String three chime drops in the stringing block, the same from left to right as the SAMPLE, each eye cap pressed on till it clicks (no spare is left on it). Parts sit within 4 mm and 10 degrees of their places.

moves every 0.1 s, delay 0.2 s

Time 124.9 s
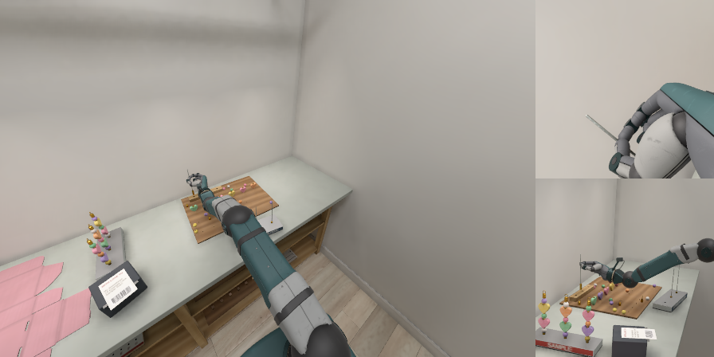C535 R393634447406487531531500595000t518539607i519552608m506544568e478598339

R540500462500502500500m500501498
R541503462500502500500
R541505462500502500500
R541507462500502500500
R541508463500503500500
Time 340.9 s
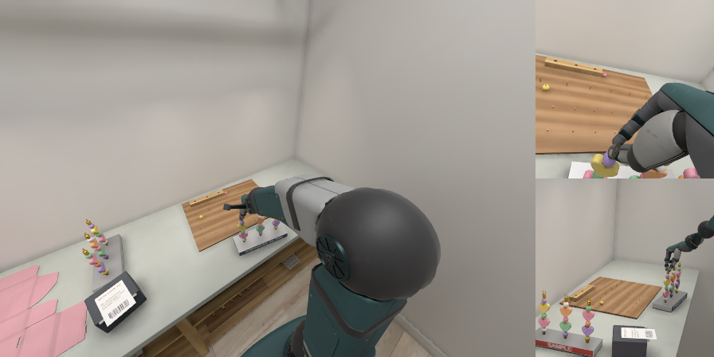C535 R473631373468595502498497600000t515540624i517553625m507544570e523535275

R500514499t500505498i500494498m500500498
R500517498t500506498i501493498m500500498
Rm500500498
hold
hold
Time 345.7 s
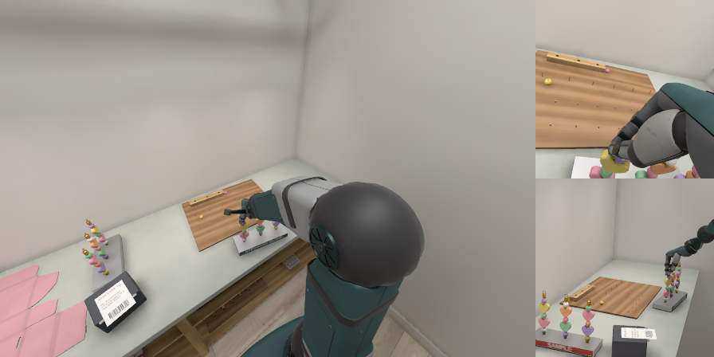C535 R473635372468595502497498600000t516543624i517551625m506544567e522535278

hold
R501502500t500508497
R500505500m500501499
R500507499
R500508499
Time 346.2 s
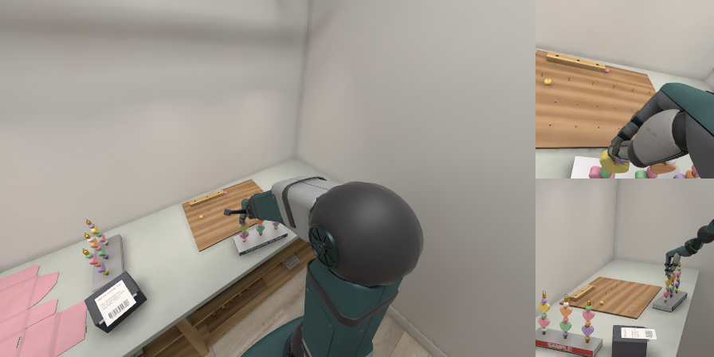C535 R473636372468595502497497600000t516542624i517549625m506544563e522535278

hold
R501505500
hold
hold
hold
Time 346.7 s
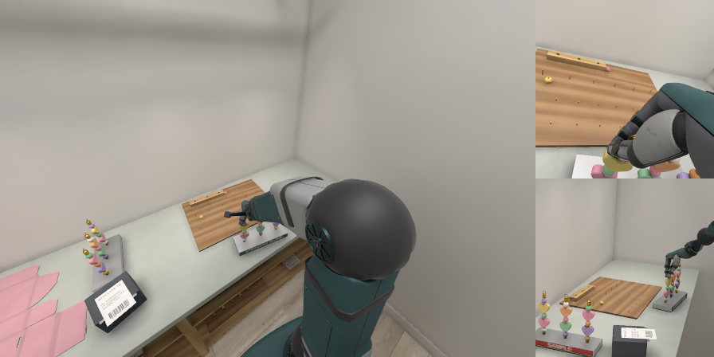C535 R473638372468595502497497600000t518542624i517551625m506545562e522535279

R501495500
R501489500
R501484501
R500483501
R500484502
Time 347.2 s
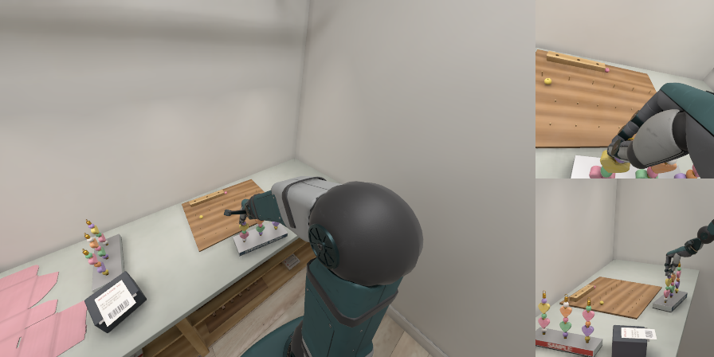C535 R473635372468595502497497600000t517542624i517552626m506545562e522535278

R500486501
R500491500
hold
hold
Rt499504499i500496499m500499501
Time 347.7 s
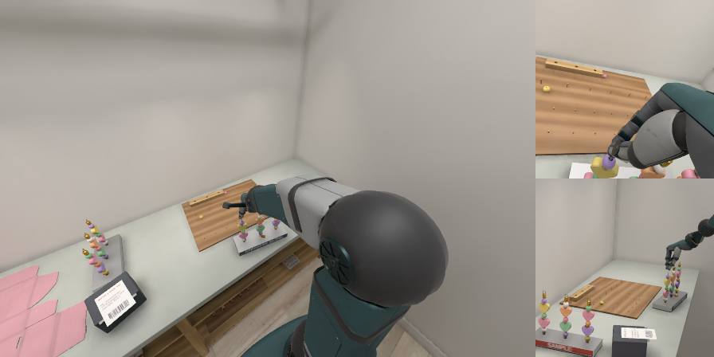C535 R473629373468595502497497600000t516542624i517552626m506545562e524535274

Rm500499503
Rt499503499m500499504
Rt500504498
R500501500m500500503
R500504500
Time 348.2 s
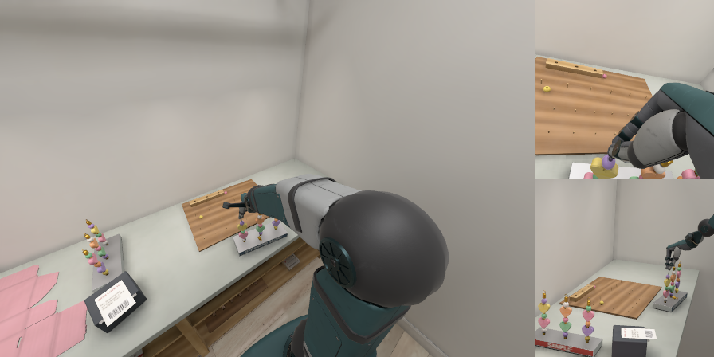C535 R473629373468595502497497600000t516541625i516552626m506544566e524535274

R500506500t500503499i501497499
R500504501500499499500t499499500i500502500m500499503
R500501500500497498500t499493500i499508500m500499505
R500499500501497497500t499492500i498511501m500500505
R500499500501497497500m500500504
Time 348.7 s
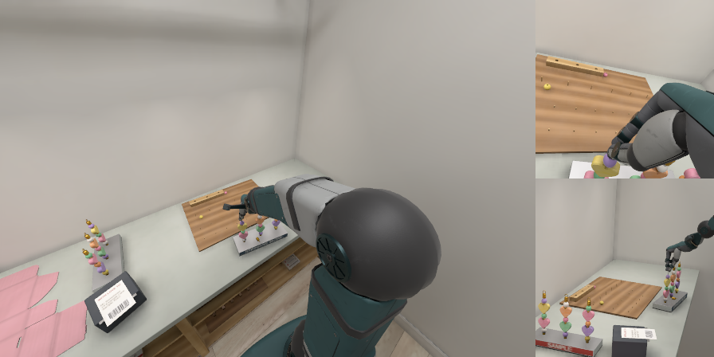C535 R473630373469595501497497600000t516539624i517551626m506544569e523535275

R500500500501497498500i500505500
R499500500500497498500
R499500500500497497500
R500500500500497497500
R500500500501497498500t500501500
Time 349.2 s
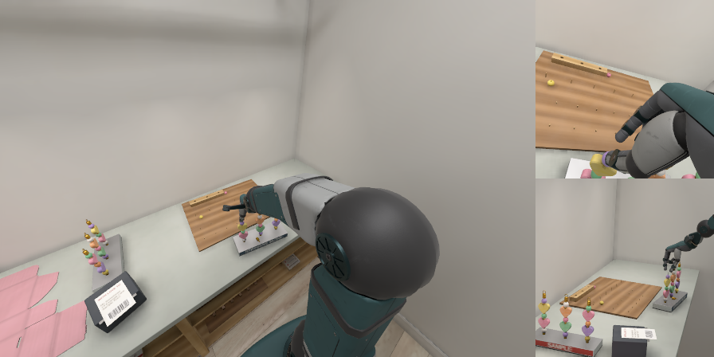C535 R473630373473596501491497600005t515532624i516561626m506543574e523535275

R500500500501497498500i499500500
R500500500500497497500
R500500500500497497500
R499500500501497498500
R499500500501497498500
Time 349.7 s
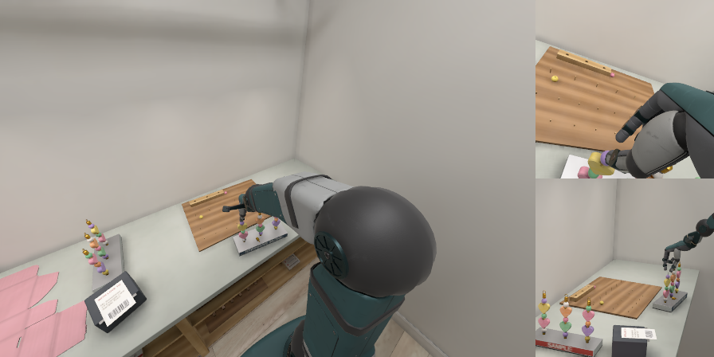C535 R473630373478598500485497599005t515533624i515562626m506543574e523535276

R500500500501497498500
R500500501501497498500
R500499500500497498500
R500499500500497498500
R500500500
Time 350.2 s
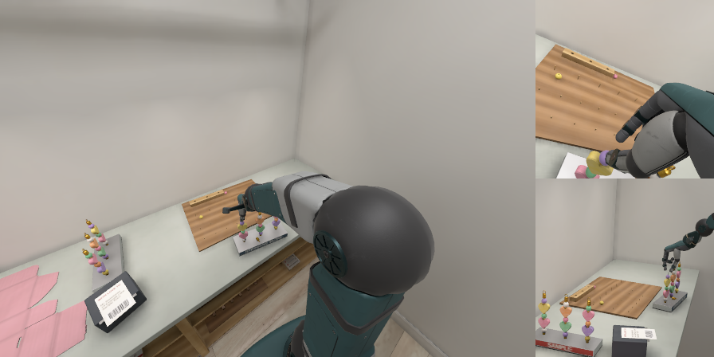C535 R473630373482598501480496598005t515533624i515562626m506543574e523535276

hold
R500500500500500500500
R500500500
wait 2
R500493500t501496500i500505500
R500485500
R500481500t500496500
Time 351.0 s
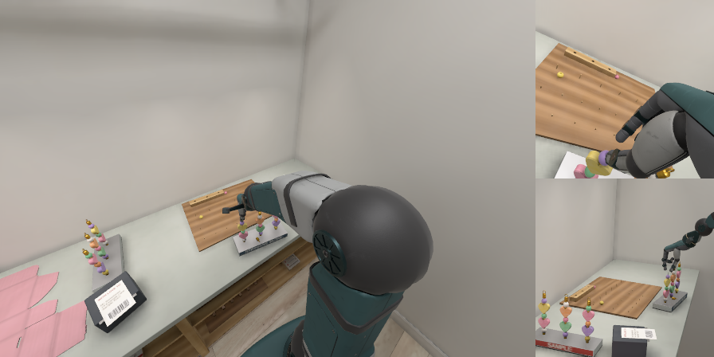C535 R473630373483599500478496597005t515533624i515562626m506543574e523535276

R500483500
R500489500
hold
hold
hold
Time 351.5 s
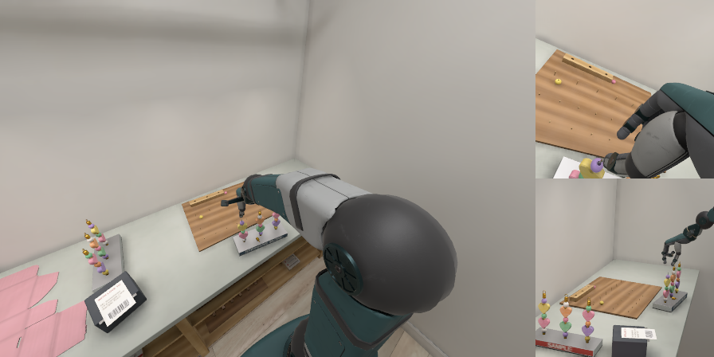C535 R473623373483599500478496597011t515528624i515566626m506543575e524535273

B496500500
B483500500
B467500500
B455500500
B452500499
B459500499
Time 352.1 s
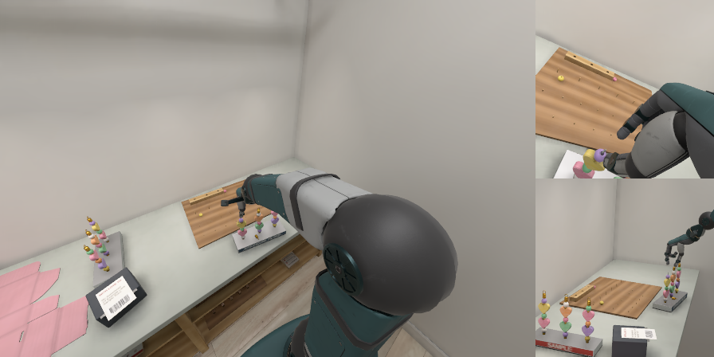C535 R473623372483599500478496597011t515528624i515566626m506543575e525535272

B475500499
hold
hold
hold
hold
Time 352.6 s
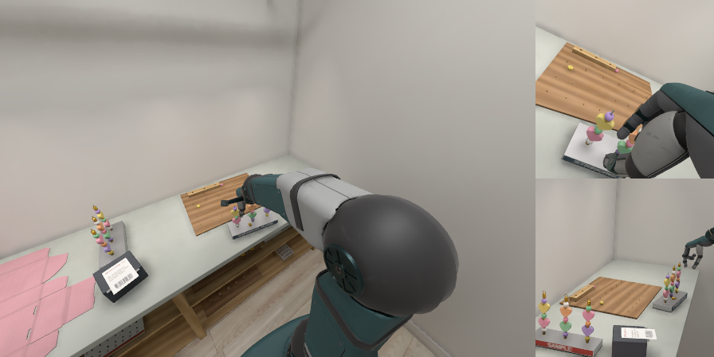C535 R473623373483599501478496597011t515528624i515566626m506543575e524535273

hold
hold
R502505502499504503500
R505510503499508506500
R507516505498512508500
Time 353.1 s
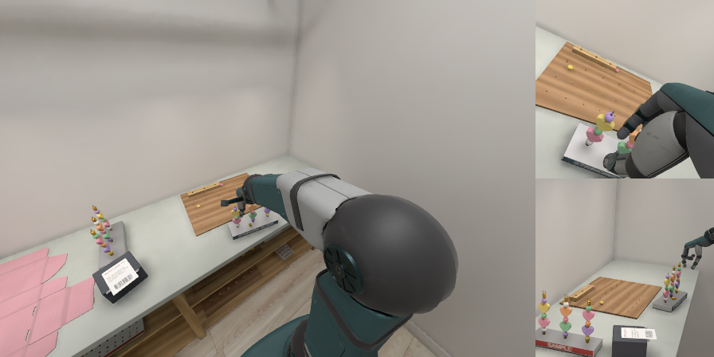C535 R473623373483599500478496597011t515528624i515566626m506543575e524535272

R508519506498515510500
R509521507498516512500
R510521507499516512500
R510522507500516512500
R510523507501515513500
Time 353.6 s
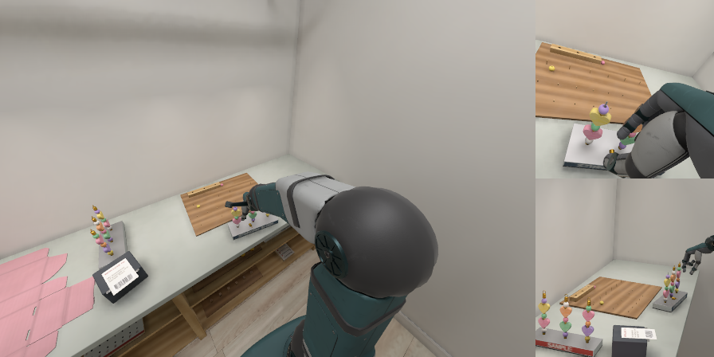C535 R475631375469595503500497600011t515528624i515566626m506543575e523535276

R511524508502515513500
R511525508502515513500
R511526507503514514500
R512526507504514514500
R512527508504514515500
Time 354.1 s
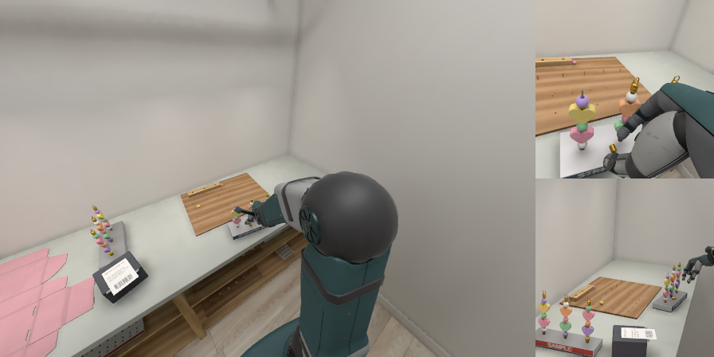C535 R479642379450585515527499596011t515528624i515566626m506543575e520536285

R511528508505513515500
R512530508506512515500
R512530508507511514500
R510526507506509512500
R508520506505507510500
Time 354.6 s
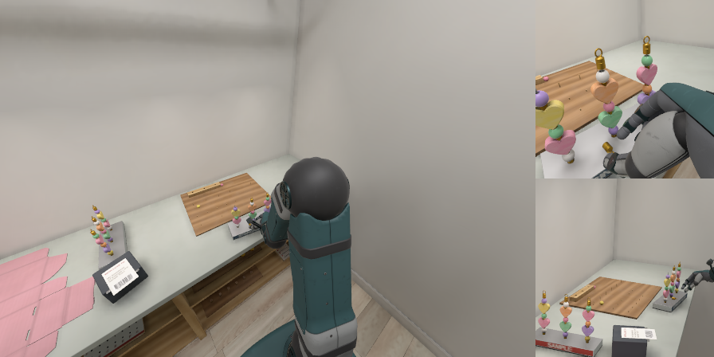C535 R483654383437570532547502588011t515528624i515566626m506543575e516541304

R505511503504504506500
hold
hold
hold
hold
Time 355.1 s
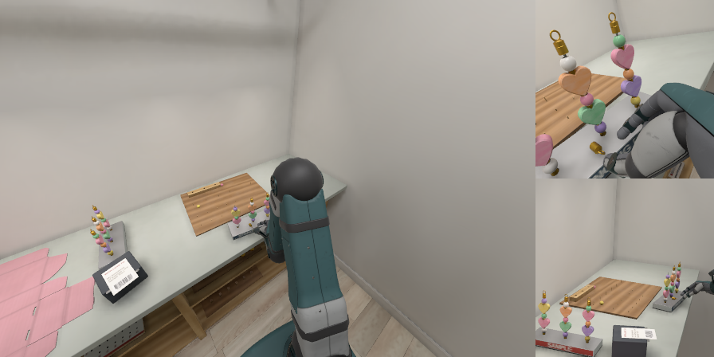C535 R487664386431556546557503582011t515528624i515566626m506543575e513550319

R495503504500499500500
R490506508500498500500
R488508510
R489507509500498500500
R491506506500498500500
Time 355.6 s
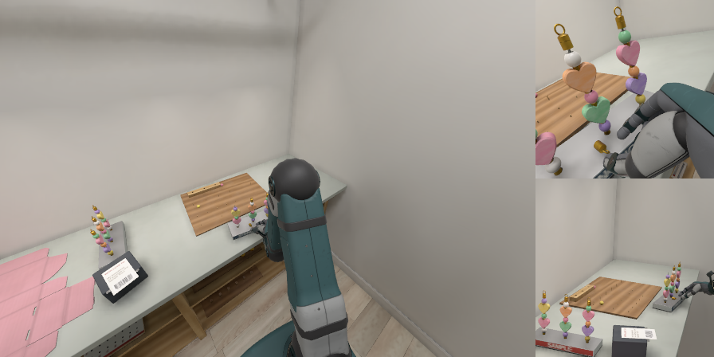C535 R484665388430556545555503583011t515528624i515566626m506543575e512551321

R494506504
R497504502
hold
Ri499501500
Rt500505500i499500500
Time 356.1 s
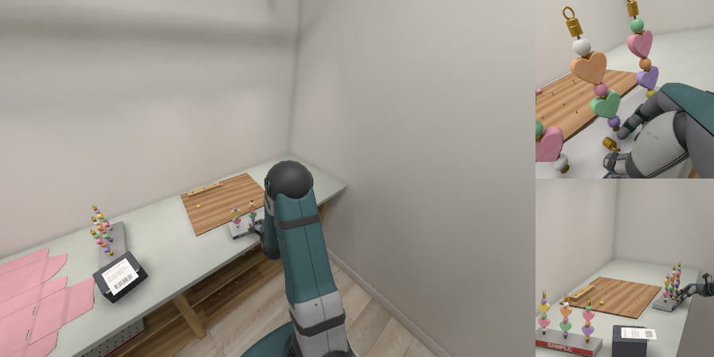C535 R481667391429555544554503584011t515528624i516566626m506543575e510554324

hold
R499502500t500505500
Rt500505500i500499500
Rt500504500
Rt500504500
Rt500504500
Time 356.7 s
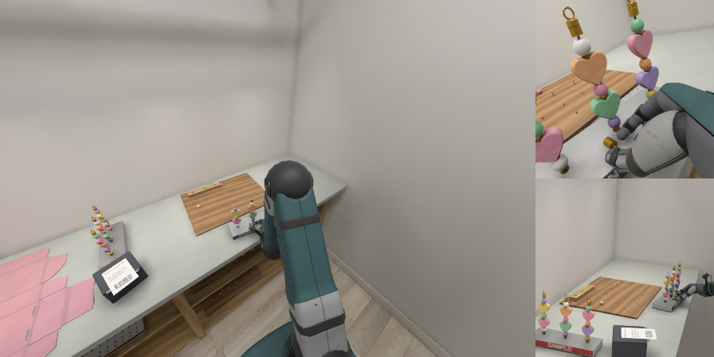C535 R481667391429555544554502584005t515534624i515565626m506543575e510554324

Rt500504500
Rt499504500
Rt499505500
Rt500502499i500495499m500500499
Rt500505498i500492498m500500497
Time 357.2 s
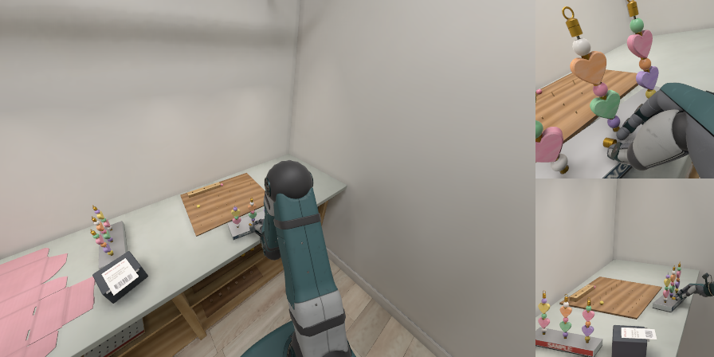C535 R481667391429555544554503584000t516540625i516565626m506543575e510554324

hold
Rm500500497
Rt500501499i501493498m500500497
Rm500500497
Rt500501499i501496499m500500497
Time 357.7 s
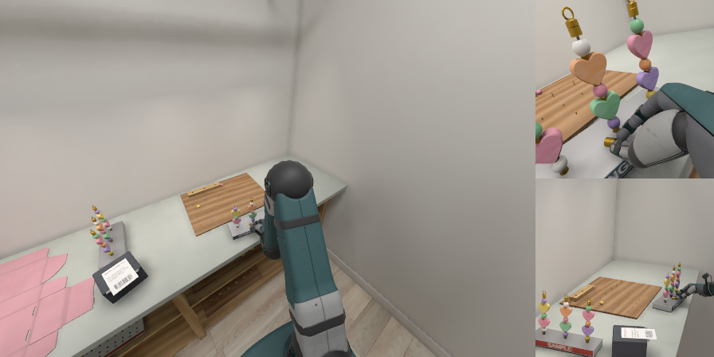C535 R481667391429555544554502584000t516545623i515564626m506544572e510554324

Rm500500497
R500497500i500498500m500500497
R500493500m500500497
R500490500t500501500m500501498
R500490500t500500501i499500500m500501500
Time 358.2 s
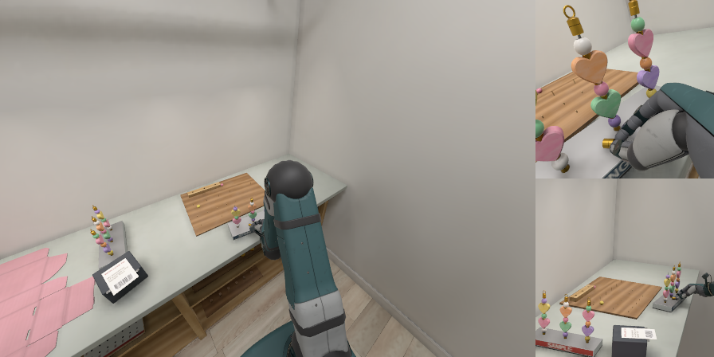C535 R481667391429556543554503584000t516545622i516559625m507544566e510554324

R500494500m500500502
Rt500501500
Ri500499500
Ri500498500m500500501
hold
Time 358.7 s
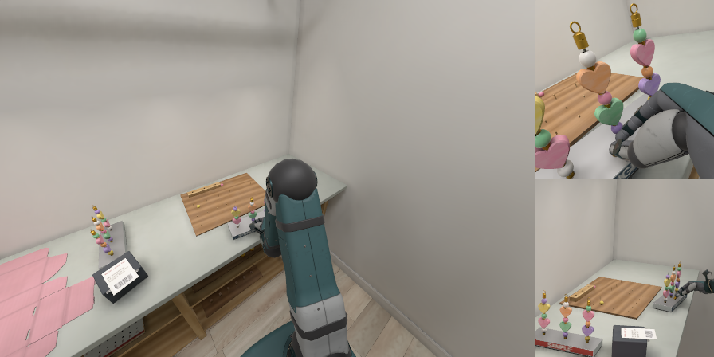C535 R481664391429556543554503584000t516544623i516560625m507544567e511552321

hold
R498496499
R496493497500499500500m500500501
R492494492500497499500
R488499488500496499500
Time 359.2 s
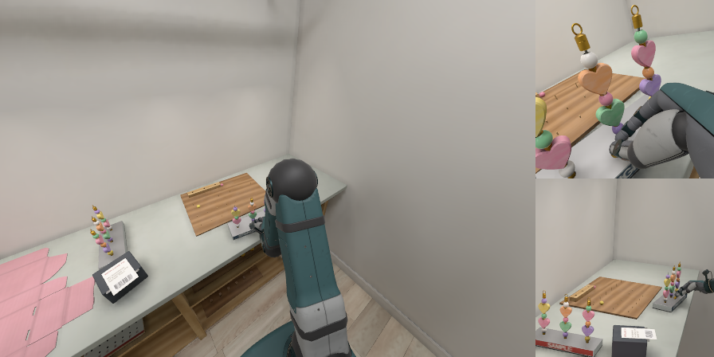C535 R481663391429556543553503584000t516544623i516559625m507544567e511551320

R483500486500495500500
R480500486500495500500
R477500487500494500500
R476500488500494500500i501498499
R475500489500494500500
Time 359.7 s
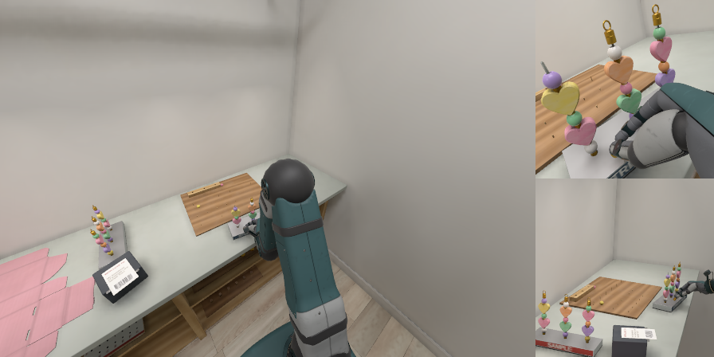C535 R474662385427556538548503588000t516544623i516559625m507544568e509550317

R475500489500494500500t500502500
R475500489500494500500i500499500
R474500490500494500500
R474500491500494500500
R473500492500494500500i500497499
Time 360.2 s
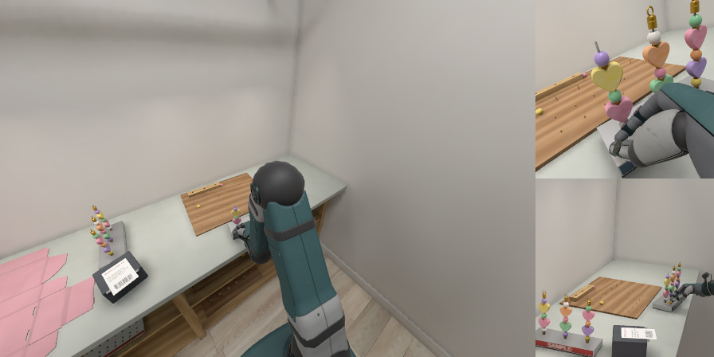C535 R461662379423556529537502593000t516544624i516559625m507544568e504550315

R473500493500494500500
R473500493500494500500
R473500493500494500500
R474500494500495500500
R478505495499496500500
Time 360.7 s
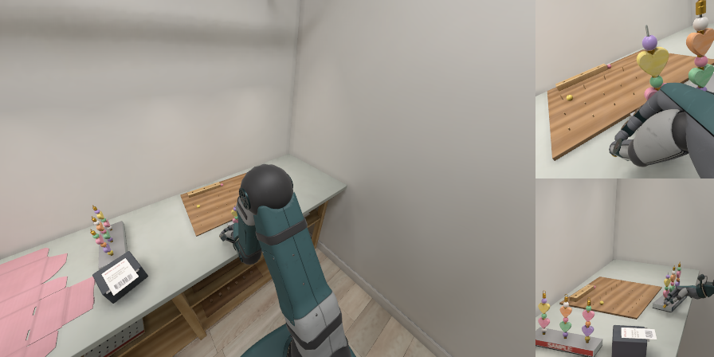C535 R447662375420556521527502596000t516544624i516559625m507544568e498551314

R482510496500496500500
R490515497
R496517498500499500500
R499512500499498496500
R499506501499497492500
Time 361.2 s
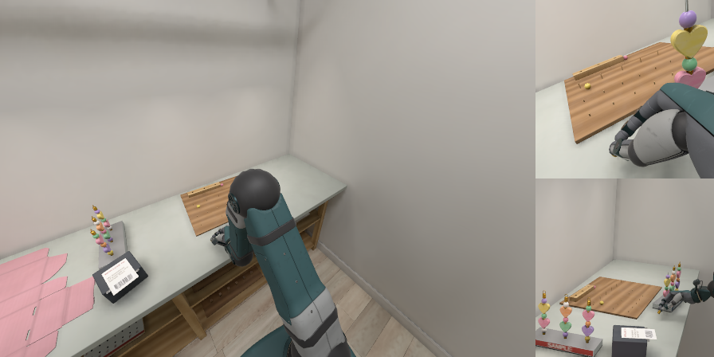C535 R439667373419556515520503598000t516544624i516558625m507544568e493554315

R499501501499495488500
R499499501499493486500
R499497501499492486500
R499497501500492486500
R499498501500491486500
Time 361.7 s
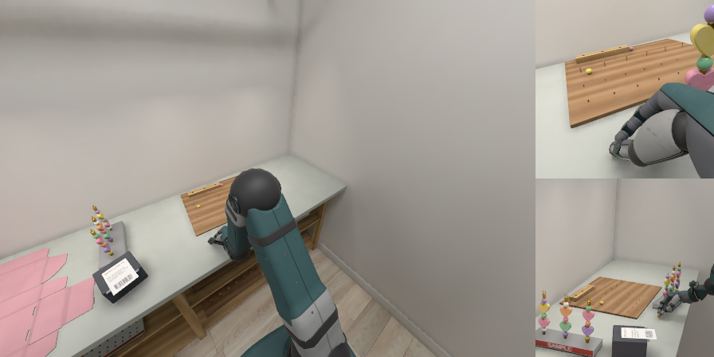C535 R439670373429570508513501599000t516544624i516558625m507544568e493553315

R499498501500490486500
R499498501501490487500
R499498501502489487500
R498498501502489488500
R498499501502489488500
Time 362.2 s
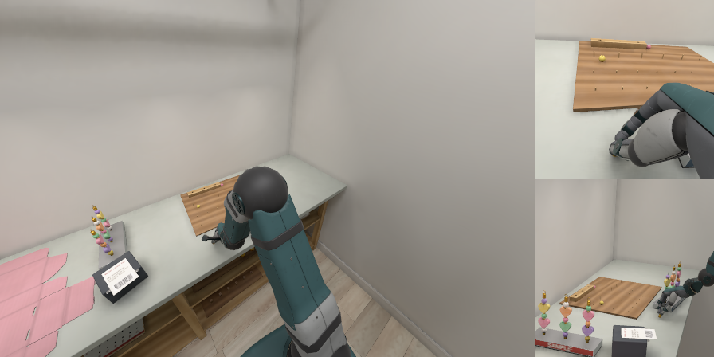C535 R439670373447585499497499600000t516544624i516558625m507544568e496550311

R499499501502489488500
R499499501503488489500
R498499500504488489500
R498499500504488490500
R498499500504488490500
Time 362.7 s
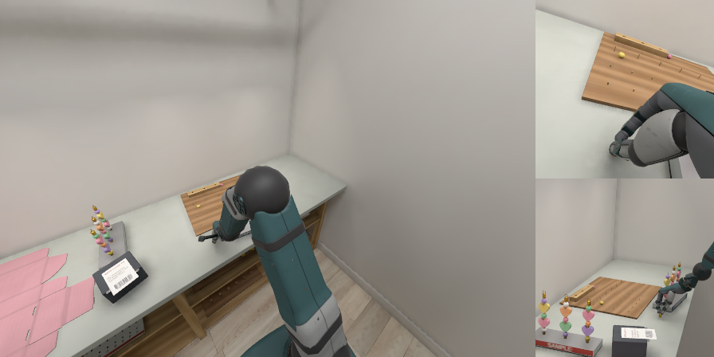C535 R439669373465594494478498598000t516544624i516558625m507544568e496549310

R499499500504487490500
R499500499505487491500
R498499499505487492500
R498499499506487492500
R498499500506487492500
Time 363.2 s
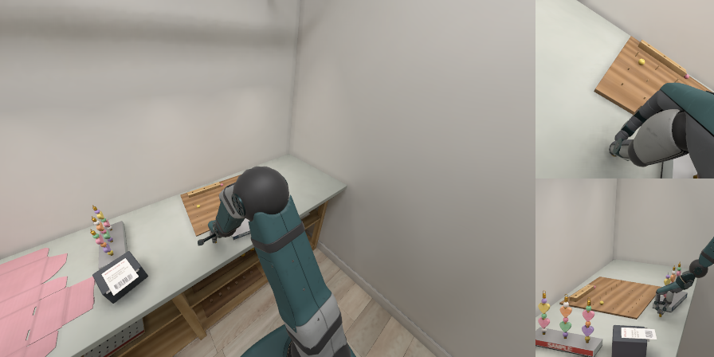C535 R439669373485599497454496589000t516544624i516558625m507544568e496549309

R499500500506487492500
R499500499506487492500t501502499i500499500
R499500499507487493500
R499500499508487494500
R500500498508487494500i500498499
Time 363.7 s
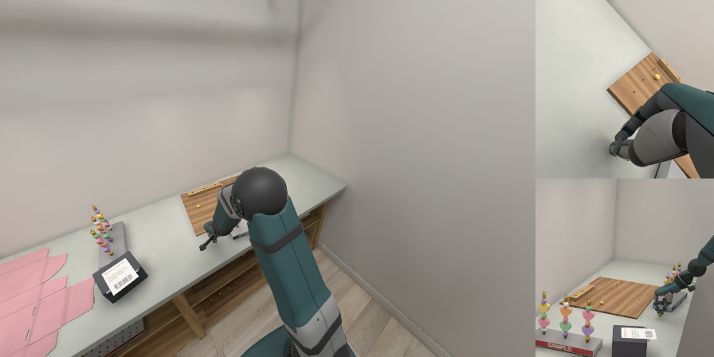C535 R439669374498600505436495577000t516544624i516559625m507544568e495549309

R500500498508487494500
R499500498508487494500
R499500499509488494500
R500500499508489495500
R500500499507492496500
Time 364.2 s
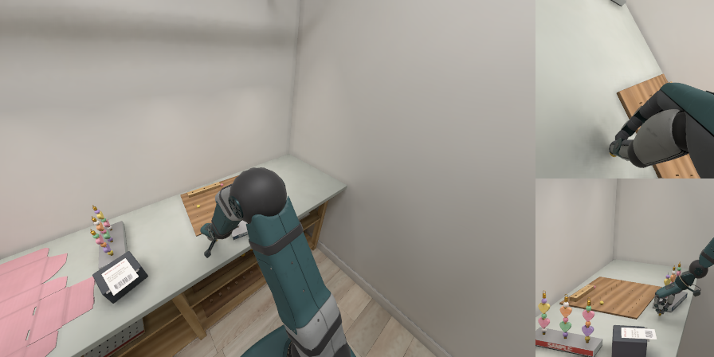C535 R439669373507597521418494557000t516544624i516559625m507544568e495549308

R500500499504495498500
hold
hold
R500500500498503502500
R500500501495507504500
